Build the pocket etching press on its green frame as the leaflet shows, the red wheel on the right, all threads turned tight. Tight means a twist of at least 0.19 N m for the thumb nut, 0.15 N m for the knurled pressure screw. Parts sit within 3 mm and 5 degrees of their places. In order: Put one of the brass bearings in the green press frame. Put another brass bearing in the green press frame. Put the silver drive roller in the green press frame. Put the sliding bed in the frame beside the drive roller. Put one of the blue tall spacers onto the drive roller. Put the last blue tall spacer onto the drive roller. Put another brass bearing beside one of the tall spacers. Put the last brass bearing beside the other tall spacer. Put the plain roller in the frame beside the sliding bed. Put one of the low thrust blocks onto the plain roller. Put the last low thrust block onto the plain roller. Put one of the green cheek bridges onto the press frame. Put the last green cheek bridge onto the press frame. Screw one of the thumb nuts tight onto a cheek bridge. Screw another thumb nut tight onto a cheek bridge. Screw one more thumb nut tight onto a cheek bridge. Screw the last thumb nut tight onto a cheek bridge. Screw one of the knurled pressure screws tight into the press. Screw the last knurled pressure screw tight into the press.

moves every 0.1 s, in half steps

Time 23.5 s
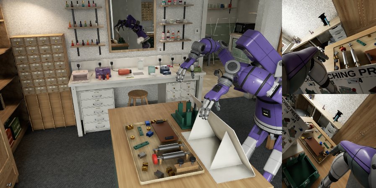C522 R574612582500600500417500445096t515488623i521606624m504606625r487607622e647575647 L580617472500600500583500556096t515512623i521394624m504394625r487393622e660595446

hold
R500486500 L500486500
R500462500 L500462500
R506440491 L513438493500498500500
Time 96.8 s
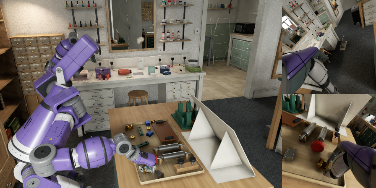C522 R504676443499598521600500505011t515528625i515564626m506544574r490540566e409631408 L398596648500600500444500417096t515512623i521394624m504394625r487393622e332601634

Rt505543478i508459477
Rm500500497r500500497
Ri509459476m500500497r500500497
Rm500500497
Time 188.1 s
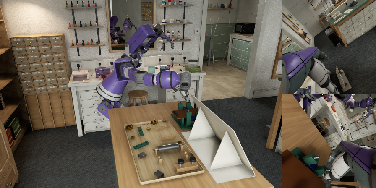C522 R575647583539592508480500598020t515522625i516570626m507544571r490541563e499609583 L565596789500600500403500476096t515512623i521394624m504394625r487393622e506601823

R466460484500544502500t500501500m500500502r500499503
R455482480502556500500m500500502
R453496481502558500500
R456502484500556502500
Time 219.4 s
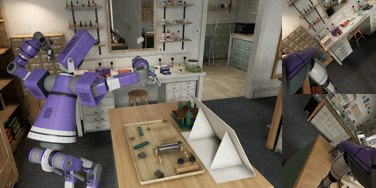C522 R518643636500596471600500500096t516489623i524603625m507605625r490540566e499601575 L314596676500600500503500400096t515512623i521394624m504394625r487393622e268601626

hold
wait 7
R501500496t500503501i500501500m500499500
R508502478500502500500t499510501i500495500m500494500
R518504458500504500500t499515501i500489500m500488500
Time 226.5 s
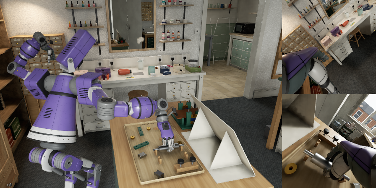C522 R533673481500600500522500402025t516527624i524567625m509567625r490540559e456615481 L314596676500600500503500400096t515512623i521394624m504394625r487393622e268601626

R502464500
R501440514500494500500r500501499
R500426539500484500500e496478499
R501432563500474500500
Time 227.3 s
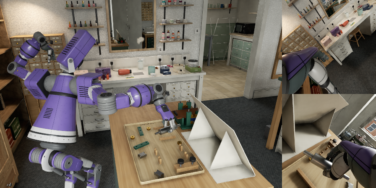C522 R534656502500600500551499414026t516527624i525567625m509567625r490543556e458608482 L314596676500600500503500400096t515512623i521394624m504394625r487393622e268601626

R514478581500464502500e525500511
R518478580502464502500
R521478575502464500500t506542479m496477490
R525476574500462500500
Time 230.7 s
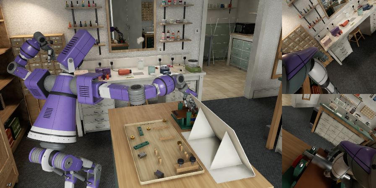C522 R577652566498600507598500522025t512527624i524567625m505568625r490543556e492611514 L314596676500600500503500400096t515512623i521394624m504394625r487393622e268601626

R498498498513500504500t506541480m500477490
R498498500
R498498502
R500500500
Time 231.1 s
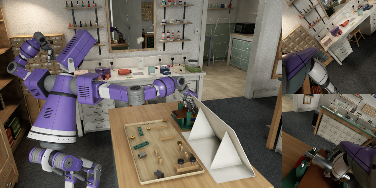C522 R576653566497599513598501522025t512527624i524567625m504568626r490543556e492611513 L314596676500600500503500400096t515512623i521394624m504394625r487393622e268601626

R500504498
R498506498
R498504500
R500502498
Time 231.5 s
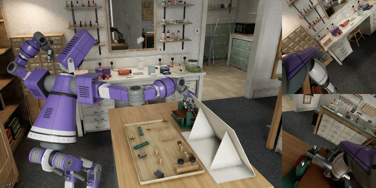C522 R576655566497599513598501522025t512527624i524567625m504568626r490543556e491611513 L314596676500600500503500400096t515512623i521394624m504394625r487393622e268601626

R501500494
R501498494498500498500
R500498498495500497500
R498498500493500497500t507541480m501477489
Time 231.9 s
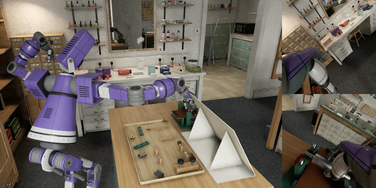C522 R577656565497599512598500522025t513527624i524567625m504568626r490543556e491611512 L314596676500600500503500400096t515512623i521394624m504394625r487393622e268601626

R498500502491500498500
R498502502492500500500
R499504504
R498504502
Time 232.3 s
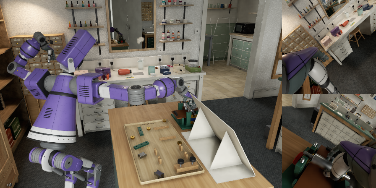C522 R577657565498600506598501521025t514527624i524567625m507568625r490543556e492611514 L314596676500600500503500400096t515512623i521394624m504394625r487393622e268601626

R498506500
R498506500
R500508500
R500504500
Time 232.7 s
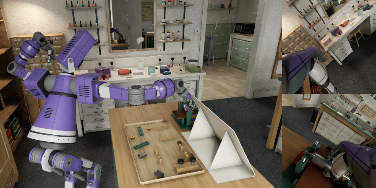C522 R577660566498600506598500521025t515527624i524567625m507568625r490543556e492611514 L314596676500600500503500400096t515512623i521394624m504394625r487393622e268601626

hold
hold
hold
R498498498t502523493i498489497m499488496
Rt499500500i500499500m500499500
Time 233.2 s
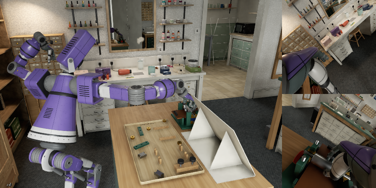C522 R577660566498600506598501521026t515527624i524568625m506568625r490543556e492611514 L314596676500600500503500400096t515512623i521394624m504394625r487393622e268601626

R498494500t500499500i500501500m500501500
Rt500499500i500501500m500501500
R498496500t500499499i500502499m500501499
Rt500498499i500502499m500502499
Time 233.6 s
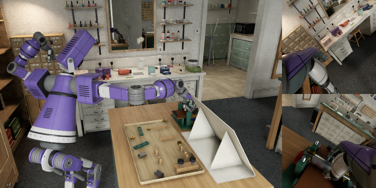C522 R576660566498600506598500521031t515524624i524570625m506570626r490543556e492611514 L314596676500600500503500400096t515512623i521394624m504394625r487393622e268601626

Rt500495500i500505500m500504500r500499504
Rt500497500i500503500m500504500r500498506
Ri500500501m500501500r500497507
Rm500498500r500499505
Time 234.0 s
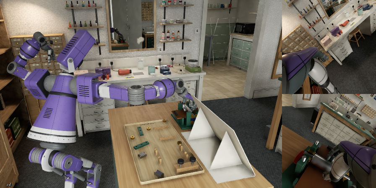C522 R576660566498600506598500521038t515521624i524574625m506574625r490541562e492611514 L314596676500600500503500400096t515512623i521394624m504394625r487393622e268601626

R502502500r500500504
hold
hold
Rt500500501
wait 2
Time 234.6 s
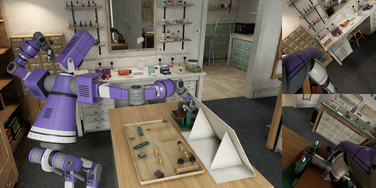C522 R577660566498600506598500521036t515521625i524572626m506572625r490541566e492611514 L314596676500600500503500400096t515512623i521394624m504394625r487393622e268601626

R500482500
R500462500
R500458500
R500466500
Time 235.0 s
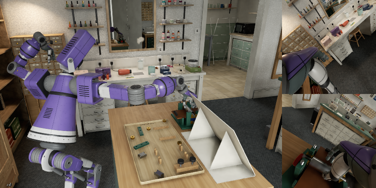C522 R577654566498600506598500521036t515521625i524572626m506572625r490541566e492610514 L314596676500600500503500400096t515512623i521394624m504394625r487393622e268601626

R500480500
hold
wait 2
Ri499501500
Rt500493501i498510501m499491494
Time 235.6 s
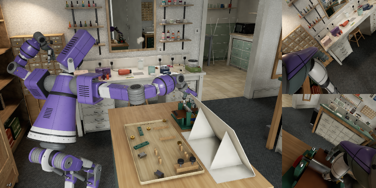C522 R577651566498600506598500521036t515521625i524573626m506572625r490541566e492610514 L314596676500600500503500400096t515512623i521394624m504394625r487393622e268601626

Rt500481501i496522501m499476477
Rt500472499i495526499m499475462
Rt501475497i497521497m498484462
Ri497513497
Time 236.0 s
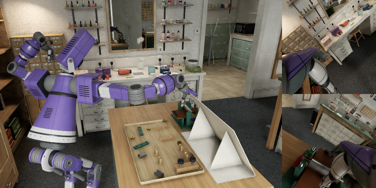C522 R577651566498600506598500521063t515494625i520601626m505544587r490541566e492610514 L314596676500600500503500400096t515512623i521394624m504394625r487393622e268601626

Ri495505498m501498491
Ri496501499m501500495
hold
hold
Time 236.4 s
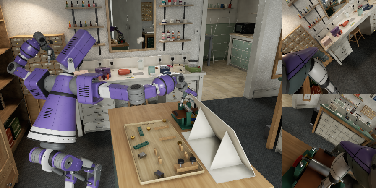C522 R577651566498600506598500521071t515488623i515605624m506543575r490541566e492610514 L314596676500600500503500400096t515512623i521394624m504394625r487393622e268601626

hold
hold
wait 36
R487490498
R475480499
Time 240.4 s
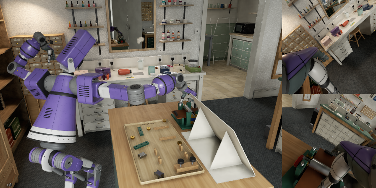C522 R575650565498600506598500521071t515488623i515605624m506543575r490541566e492610513 L314596676500600500503500400096t515512623i521394624m504394625r487393622e268601626

R465474497
R463472497e485502476
R469474496
R475480499
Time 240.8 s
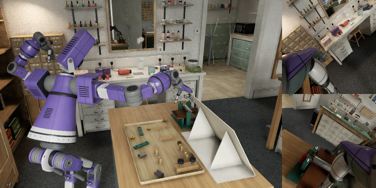C522 R568644565499600506598500521071t515488623i515605624m506543575r490541566e489610508 L314596676500600500503500400096t515512623i521394624m504394625r487393622e268601626

hold
R496498499
hold
R500500500
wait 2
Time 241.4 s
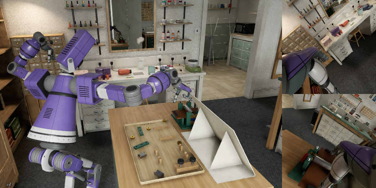C522 R566643565498600506598500521071t515488623i515605624m506543575r490541566e488609507 L314596676500600500503500400096t515512623i521394624m504394625r487393622e268601626

hold
B501502498
B505507491
B511514481
B517521470
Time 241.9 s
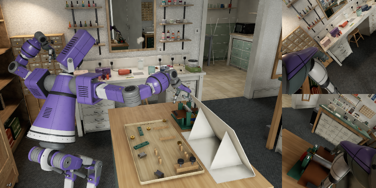C522 R565644562498600506598501519071t515488623i515605624m506543575r490541566e485609507 L316596679500600500500500400096t515512623i521394624m504394625r487393622e268601631

R499498504 B522527463
B524529460
B523529460
B520526465
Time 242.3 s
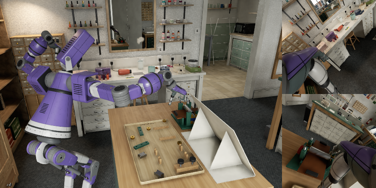C522 R557643554499600506600500507071t515488623i515605624m506543575r490541566e471609508 L323596699500600500488500401096t515512623i521394624m504394625r487393622e270601656

B516520473
B509512483
hold
hold
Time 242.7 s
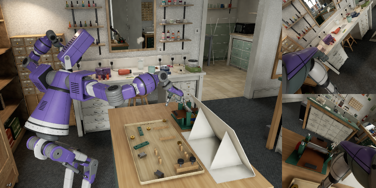C522 R552643550500600506600500501071t515488623i515605624m506543575r490541566e464609509 L327597709500600500483499402096t515512623i521394624m504394625r487393622e272601669

hold
hold
hold
hold
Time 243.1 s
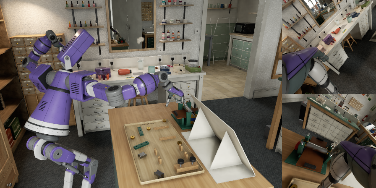C522 R553643549499600506600500502071t515488623i515605624m506543575r490541566e464609508 L327596708500600500483500401096t515512623i521394624m504394625r487393622e272601668

hold
hold
hold
hold
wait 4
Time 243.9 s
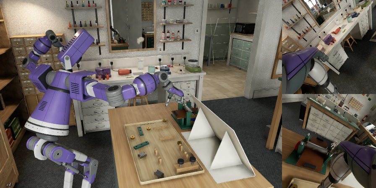C522 R553643549499600506600500502071t515488623i515605624m506543575r490541566e464609509 L327596708500600500483500401096t515512623i521394624m504394625r487393622e272601668

Re500488500
Re496472499
Re494462499
Re494460501
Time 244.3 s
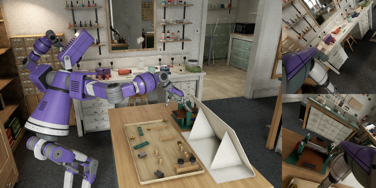C522 R553644549499600506600501502071t515488623i515605624m506543575r490541566e463605508 L327596708500600500483500401096t515512623i521394624m504394625r487393622e272601668

Re495458503
Re495460505
Re493456507
Re494454509
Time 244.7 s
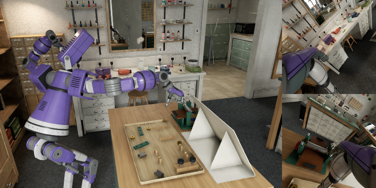C522 R553644549499600506600501501071t515488623i515605624m506543575r490541566e462595509 L327596708500600500483500401096t515512623i521394624m504394625r487393622e272601668

Re495454513
R500498500e495454515
Re495456517
Re496454521
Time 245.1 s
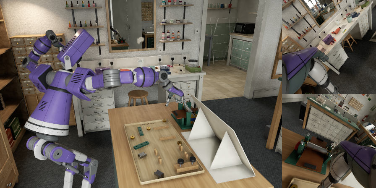C522 R553643549499600506600501501071t515488623i515605624m506543575r490541566e461585513 L327596708500600500483500401096t515512623i521394624m504394625r487393622e272601668

Re499456525
R500500502e499458527
Re500460529
Re500464531
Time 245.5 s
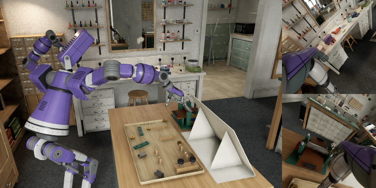C522 R553644549499600506600501501071t515488623i515605624m506543575r490541566e461576519 L327596708500600500483500401096t515512623i521394624m504394625r487393622e272601668

Re500466531
R497498495t500509502i500490502e497468527
R488492482500506500500t500514502i500484502
R474492464500514500500t500515501i500484501
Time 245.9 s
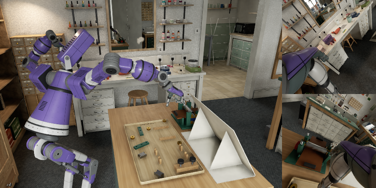C522 R552643547499600506600501500058t516496625i515595625m506543575r490541566e460569524 L327596708500600500483500401096t515512623i521394624m504394625r487393622e272601668

R458504443498522500500t500511500i500488500
R447516427498528500500t500509500i500489500
R441524420498530500500t500512500i500488500
R441526418498530500500t500511500i500488500
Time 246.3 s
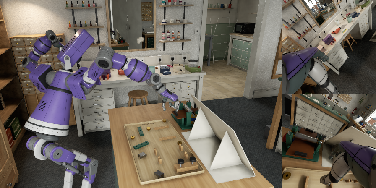C522 R541645533501600505598500481036t516511625i515579626m506543575r490541566e452561525 L327596708500600500483500401096t515512623i521394624m504394625r487393622e272601668

R438528417498532502500t500509500i500495500e483462538
R438526417496532503500t500508500i500495500e493466546
R440526416496532501500t500504499i501492499m500500499
R441526418498532500500t500500499i500499500
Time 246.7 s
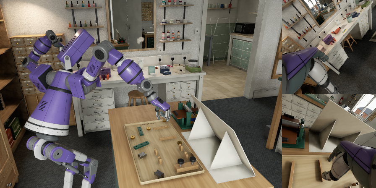C522 R527651515502600504591500458020t516521625i516570625m506543574r490541566e450554534 L327596708500600500483500401096t515512623i521394624m504394625r487393622e272601668

R441528420498532502500t500501500i500499500
R441530418496530503500t501513497i501489497m500500499r500500499
R441530418496530503500t499502500i499500500m500500501r500500501
R443528418498532502500m500500501r500500501
